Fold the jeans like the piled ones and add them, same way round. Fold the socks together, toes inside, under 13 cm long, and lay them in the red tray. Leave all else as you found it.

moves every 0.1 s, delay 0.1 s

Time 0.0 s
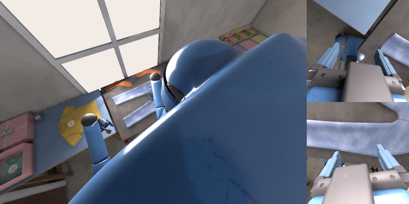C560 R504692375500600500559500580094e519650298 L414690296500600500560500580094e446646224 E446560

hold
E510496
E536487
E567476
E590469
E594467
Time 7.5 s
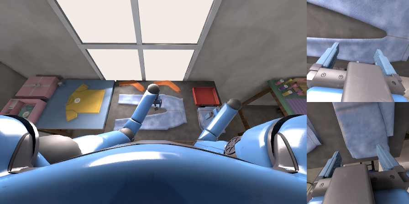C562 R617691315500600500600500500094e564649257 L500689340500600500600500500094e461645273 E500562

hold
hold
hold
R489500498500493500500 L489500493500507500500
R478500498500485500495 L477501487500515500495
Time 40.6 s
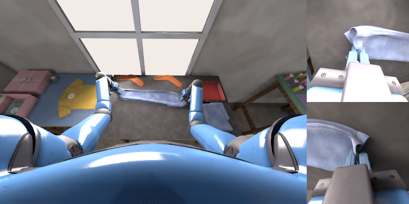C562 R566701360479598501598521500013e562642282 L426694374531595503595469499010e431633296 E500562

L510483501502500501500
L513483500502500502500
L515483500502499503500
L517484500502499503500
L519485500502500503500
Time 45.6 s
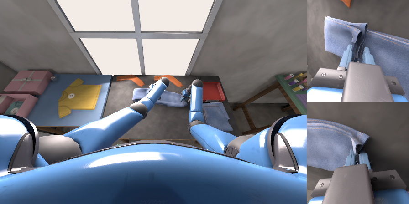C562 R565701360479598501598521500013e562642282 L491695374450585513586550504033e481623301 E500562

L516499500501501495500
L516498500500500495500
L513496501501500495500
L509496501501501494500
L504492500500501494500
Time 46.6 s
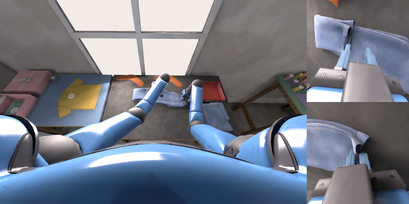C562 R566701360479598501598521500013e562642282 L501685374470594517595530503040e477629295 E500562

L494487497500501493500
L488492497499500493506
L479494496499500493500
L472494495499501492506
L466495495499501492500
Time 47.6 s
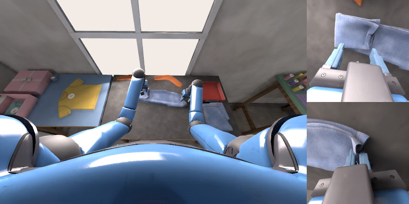C562 R566701360479598501598521500013e562642282 L474675369498599515600502500070e457640286 E500562

L469500498499500494500
L472501498498500495504
L473502498498500495500
L474503499498500495504
L475503499498501495500
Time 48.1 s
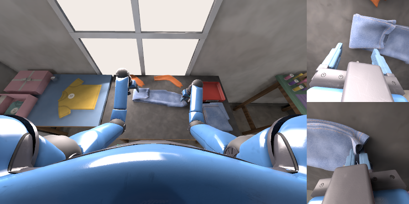C562 R566701360479598501598521500013e562642282 L457676368510599512599490499078e448642284 E500562

L475504499498501495504
L476505499498500496500
L477506500498500496504
L478507500498500495500
L479507500499500495500
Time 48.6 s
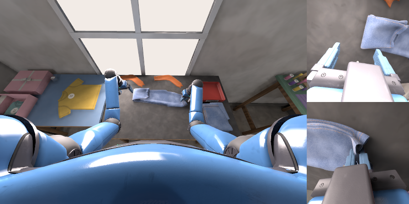C562 R566701360479598501598521500013e562642282 L444678367520598509598480499090e442641285 E500562

L487504500
hold
hold
hold
hold
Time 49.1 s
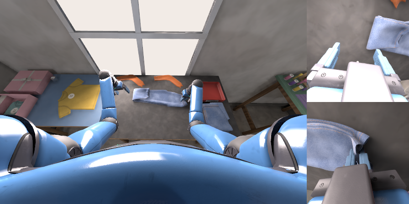C562 R566701360479598501598521500013e562642282 L438680367524597508597476499090e439641286 E500562

R498494500500500502500 L495501500499500500500
R497487500501500504500 L490501500
R495483500502500506500 L489501500
R493481500502500507500 L489500500
R492480500502500506500 L488500500
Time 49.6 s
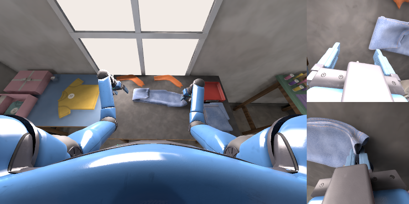C562 R564697360474596502596526500012e562643281 L435681367524597507597476499090e437640286 E500562

R491480500503500506500 L489501499
R489479499503500504500 L489501500
R488479500504501501500 L488500500
R485478500504501500500 L488500500
R481478500504501501500 L489501500
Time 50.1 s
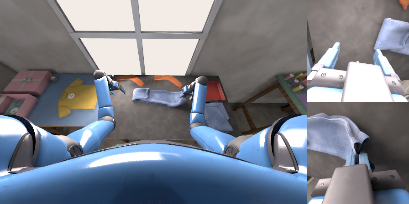C562 R559685360466594508594534501012e562644278 L428681367524597507597476499090e435639287 E500562

R479478500504501501500 L489501500
R478479500505500500500 L489501499
R478481500504500497500 L489501500
R477482500504501495500 L489500500499500500500
R475483500504501495500 L488500500
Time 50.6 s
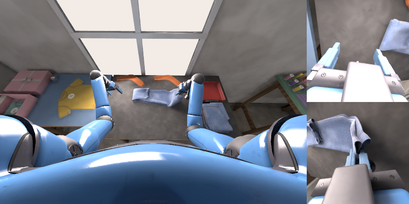C562 R547674360468593516595532503012e558645276 L422682367524597507597476499090e432638288 E500562

R473484499503501495500 L488501500
R473485500503501494500 L489501500
R472487500504501494500 L489501499
R471490500503501494500 L489500500
R471493500502501493500 L489500500
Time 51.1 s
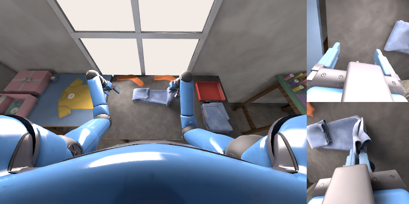C562 R533666360479595523598521503012e551645275 L416682367524597506597476499090e430637289 E500562

R470493500502501493500 L489501500
R470494500502501493500 L489501500
R470495500502501493500 L489500500
R470497500501501493500 L489500500
R470500500500501493500 L493500499
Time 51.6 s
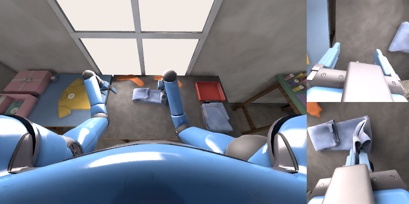C562 R516662360493596527600507501012e543644278 L410682367524597506597476499090e427636291 E500562

R471502500499501493500
R471505499499501493500
R472507499499501493500
R473507500499501493500
R473508500498501493500
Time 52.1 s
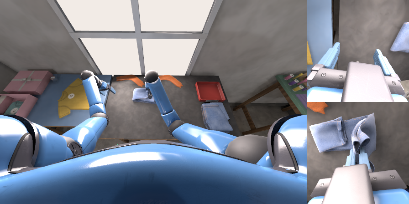C562 R500664360507596526600493499012e532640282 L408683367524597506597476499090e426635291 E500562

R474510500498501494500 L500500500
R474511500499501494500
R475512500499500494500
R477513500499500495500
R479514499499501495500
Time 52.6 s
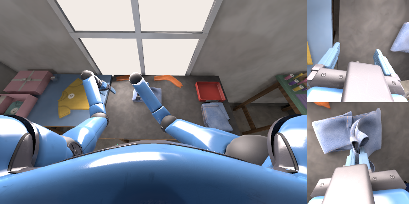C562 R485671361520595522598480498012e521633286 L408683367524597506597476499090e426635291 E500562

R481515499499501495500
R483514500499500496500
R485513500499500496500
R487513500500500497500
R488513499500500497500
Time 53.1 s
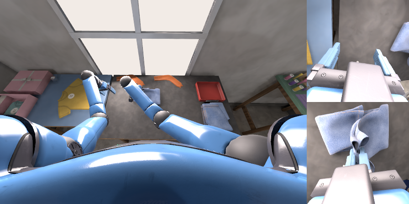C562 R475679361530593520595470497012e512626290 L408683367524597506597476499090e426635291 E500562

R489513499500501497500
R490512500500501497500
R491512500499500497500
R493512500499500498500
R497507500500500499500
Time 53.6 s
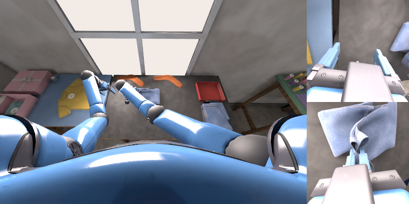C562 R470686361536591519593464496012e504617294 L408683367524597506597476499090e426635291 E500562

hold
hold
hold
hold
R499503500
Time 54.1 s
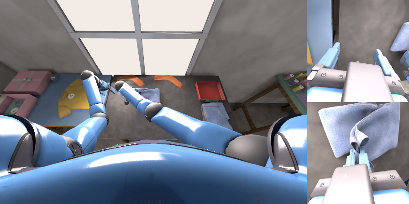C562 R469688361537591519593463496012e502615295 L408683367524597506597476499090e426635291 E500562

R497505500
R497504500
R498503500500500500508
R499502499
R498499500500500501510
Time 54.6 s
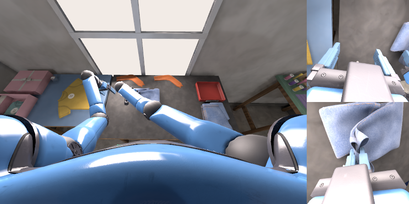C562 R468691361537591519593463496012e500611297 L408683367524597506597476499090e426635291 E500562

R499499500500500502509
R500499500500500502513
R500500500500500502500
R499500500500500502500
R496500500500500504500
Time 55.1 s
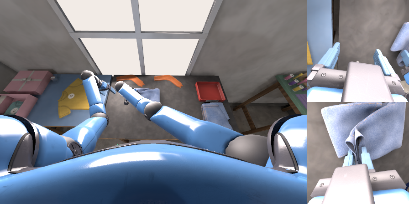C562 R467690361535592519594465496021e502613296 L408683367524597506597476499090e426635291 E500562

R492500500501499506500
R489501499502499507500
R486501499502499508500
R483501500501499508500
R483501500501499507503
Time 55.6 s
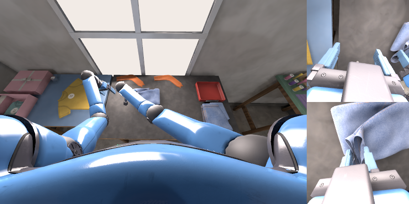C562 R462691361524595521597476497032e504618294 L408683367524597506597476499090e426635291 E500562

R482500500502499508500
R481500500502499508500
R480499500501499508500
R481498500501498509500
R484499499502498509500
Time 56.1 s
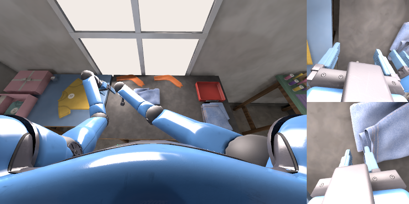C562 R452691361510597524600491498035e503617293 L408683367524597506597476499090e426635291 E500562

R488498499502499508500
R492493500501500506500
R496488500501500505506
R498481500501499504500
R499477500501499504510
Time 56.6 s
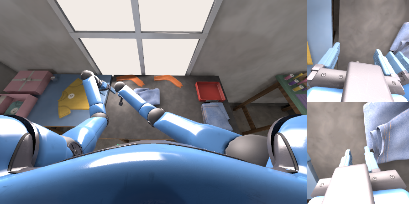C562 R446688361496596526600504500035e506622290 L408683367524597506597476499090e426635291 E500562

R498477500501499504500
R500482500500500503515
R505487501499500502500
R512491501499500502505
R523493501498500502500
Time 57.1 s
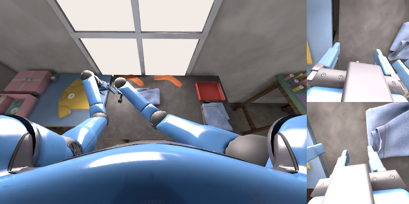C562 R446677361490596527599511501050e509625289 L408683367524597506597476499090e426635291 E500562

R532494502498499502505
R539495504498499502500
R544495504498500501505
R546496504498500501500
R546497505498500502505
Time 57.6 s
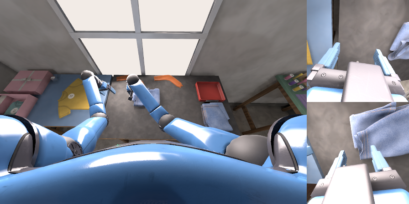C562 R465674362486596524599514502065e521633287 L408683367524597506597476499090e426635291 E500562

R544498505498500502500
R541499504498499501505
R536500503498499501500
R533501503497500501504
R531502503496500502500
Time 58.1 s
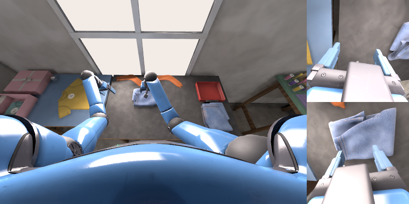C562 R488673364482596520598518502075e534639285 L408683367524597506597476499090e426635291 E500562

R530504503496500502505
R530506504496500501500
R530507504496499501505
R529507503497499501500
R528508503497500502505
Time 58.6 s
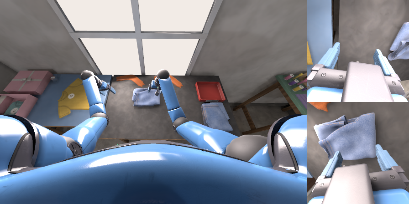C562 R505676366479597513598521501089e541640286 L408683367524597506597476499090e426635291 E500562

R527510503496500502500
R525510503496500501500
R515506502
R505502501
hold
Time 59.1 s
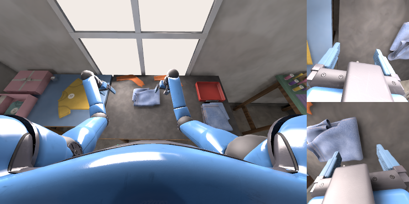C562 R518680368476597507597524500094e546640287 L408683367524597506597476499090e426635291 E500562

hold
hold
hold
R497500499500500501497 L524500500499500500500
R494500498499499501494 L548500499499500499500
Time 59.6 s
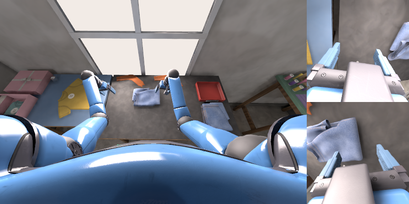C562 R518680368476597507597524500094e546640287 L408683367524597506597476499090e426635291 E500562

R493501498 L554500497499501498500
R494502498499500501500 L551500498499501498497
R494503498498500501500 L548501498499500498500
R494503498 L544501498499500497500
R494504498499500501500 L540501499499500497500
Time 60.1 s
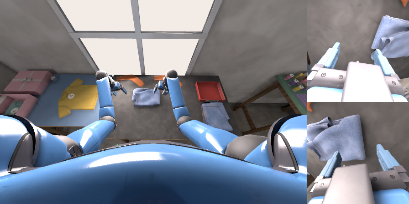C562 R514681367475597504597525501094e545639288 L435683366526596504596474499087e437640287 E500562

R495505498499500501491 L537501499499500498500
R495505499499500501500 L533501498499500498500
R496505499499500501500 L528502499499500498500
R497506499499500501500 L523502499499501498497
R497506499498500501495 L518502499499501497500
